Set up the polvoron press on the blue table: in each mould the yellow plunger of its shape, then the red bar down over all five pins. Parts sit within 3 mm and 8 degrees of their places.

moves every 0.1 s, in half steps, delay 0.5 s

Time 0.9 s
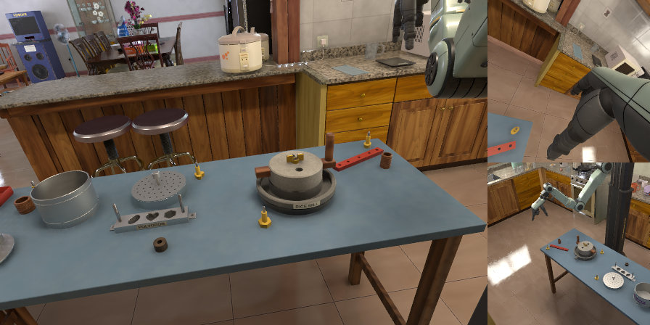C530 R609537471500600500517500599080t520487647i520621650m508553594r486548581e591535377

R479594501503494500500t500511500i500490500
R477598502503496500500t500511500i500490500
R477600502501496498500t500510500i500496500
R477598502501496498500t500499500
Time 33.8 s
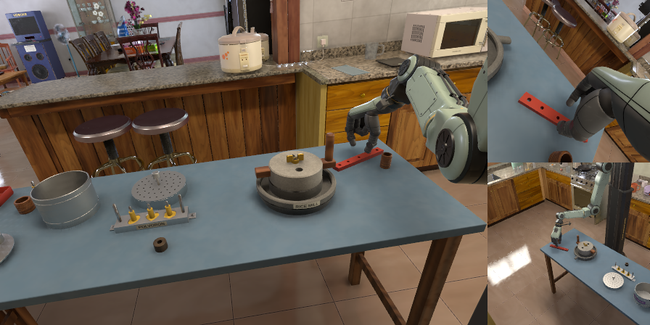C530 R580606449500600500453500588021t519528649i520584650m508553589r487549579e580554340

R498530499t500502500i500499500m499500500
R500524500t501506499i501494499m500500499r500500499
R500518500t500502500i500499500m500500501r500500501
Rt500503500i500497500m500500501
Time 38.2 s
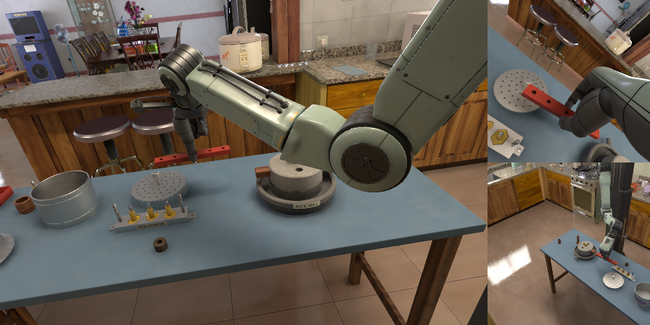C530 R454583410500600503483497598008t519538648i521576650m508554576r487551568e535547337

R471534476
R491530492
R500518500
hold
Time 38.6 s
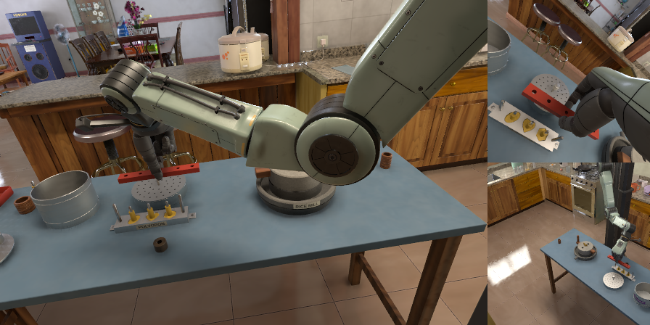C530 R436587396500600501488499599008t520538648i521576650m508554576r486552567e523542335

hold
hold
R503506500500502500500
R503510500501502498500
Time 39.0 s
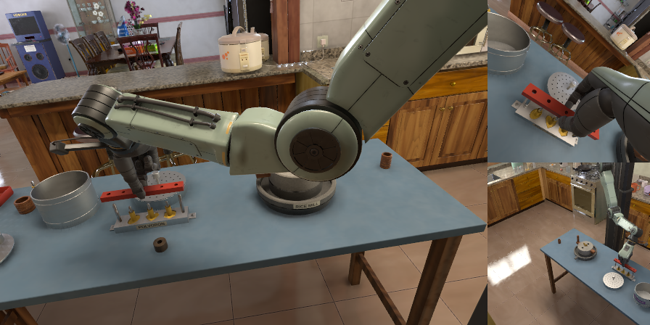C530 R430594392500600501488499599008t520538648i521576650m508554576r487552567e520540334

R501506498
hold
hold
hold
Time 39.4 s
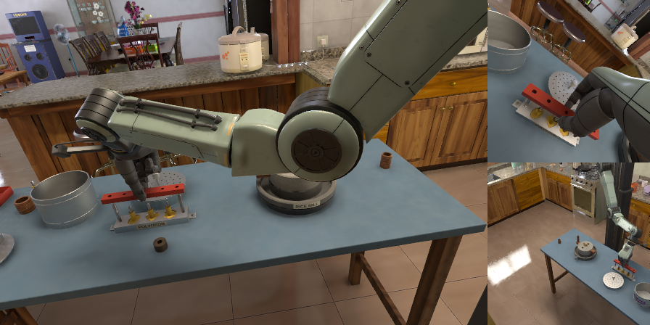C530 R430594392499600501488499599008t520538648i521576650m508554576r487552567e520540334

hold
R500502500
R500506500
R500508500
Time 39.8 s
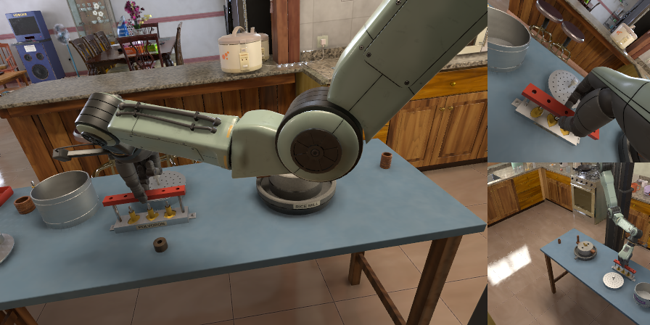C530 R431596392500600501489499599008t520538648i521576650m508554576r487552567e520540334

R500508500
R500510500
R502510501
R503510500
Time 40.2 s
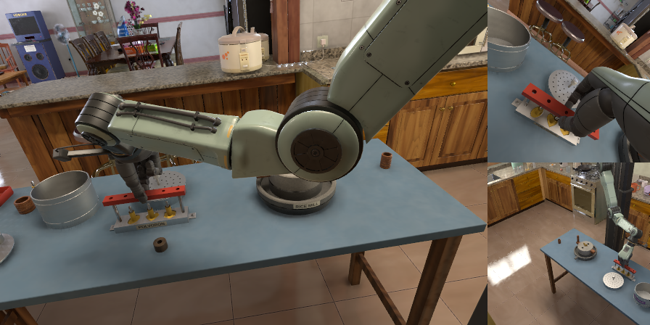C530 R431596392500600501489499599008t520538648i521576650m508554576r487552567e520540334

R501510498
R498512499
R500512500
R501510498
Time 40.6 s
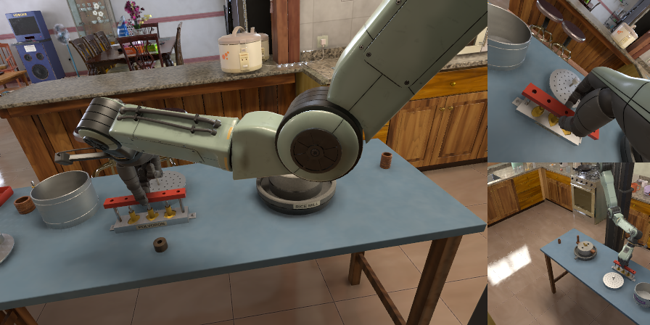C530 R431598392500600501489499599008t520538648i521576650m508554576r487552567e520540334

R501510498
R500510500
R500510500
R500510500
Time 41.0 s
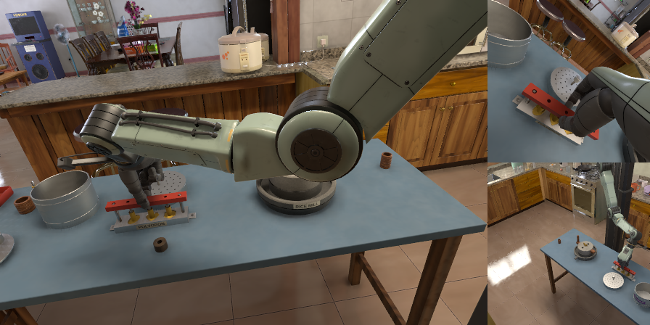C530 R431601392500600501489499599008t520538648i521576650m508554576r487552567e520540334

hold
hold
hold
Rt501509498i501491498
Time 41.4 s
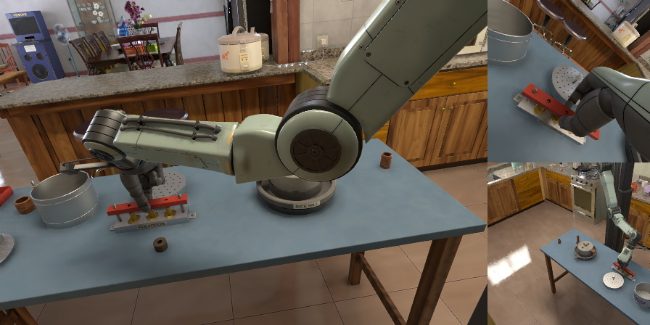C530 R431603392500600501489499599008t520538648i521576650m508554576r487552567e520540334

Rt500499500i500499500
Ri500501500
hold
R501498498t500500499i500501500
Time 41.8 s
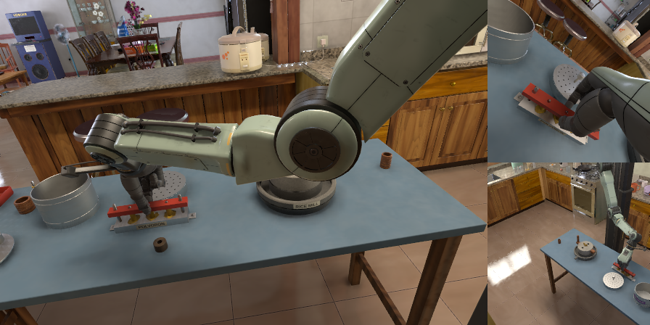C530 R431604392500600501489499599009t520537649i521577650m508554576r487552567e520540334

R501496498t500499500
R500488500t500495500i499504500m500500501r500500501
R500476500t500493500i499506499m500499506r500498505
R497458500m500500507r500499506
R493444499t500497500i500502500m500500507r500499506
R486438498m500500503r500499507
R481440497m500500503
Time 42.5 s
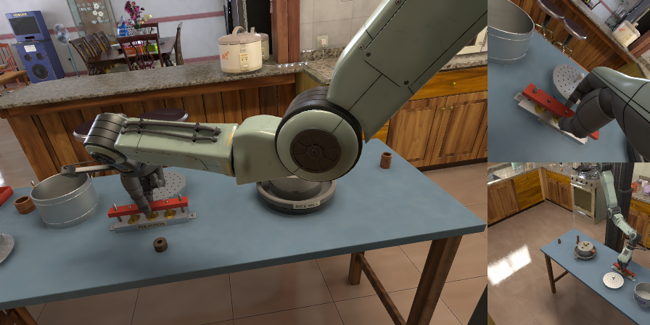C530 R431604392500600501489499599012t520535648i521579650m508554576r487552567e520540334

R481452497m500500503r500498505
R483468499
R490486499m500500503
hold
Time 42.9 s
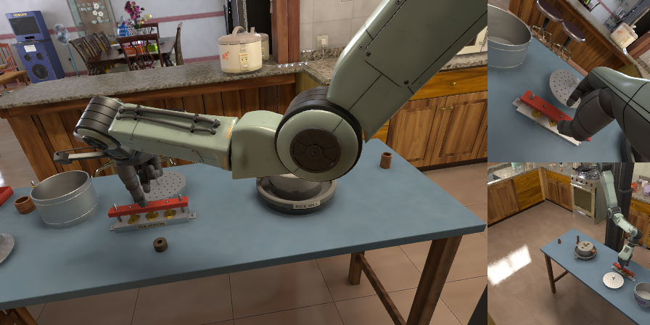C530 R430594392500600501489499599021t520529648i520585650m508553583r487550574e519539334

Rm499500502
Rm499500502
hold
Rm500500501
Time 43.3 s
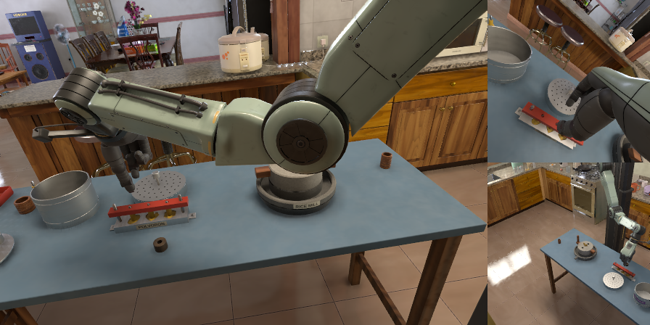C530 R426585391500600501489499599020t520529648i520584650m508553586r487548579e515537335

hold
hold
hold
hold
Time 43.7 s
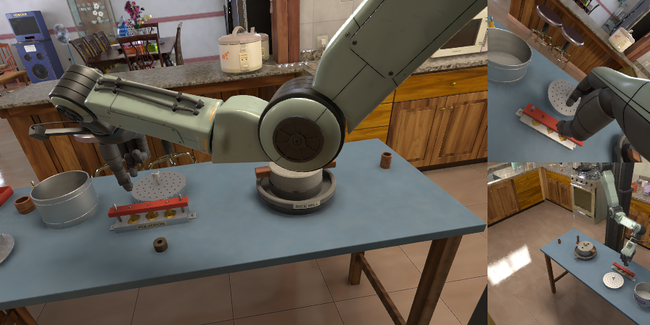C530 R426585391500600501489499599020t520529648i520584650m508553589r487548580e515537335

hold
hold
hold
hold
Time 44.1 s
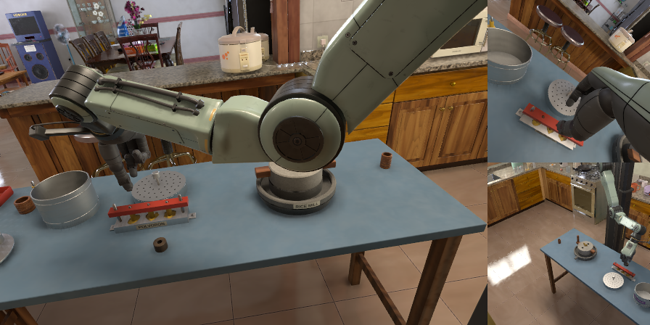C530 R426585391500600501489499599020t520529648i520584650m508553589r487548580e515537335

done
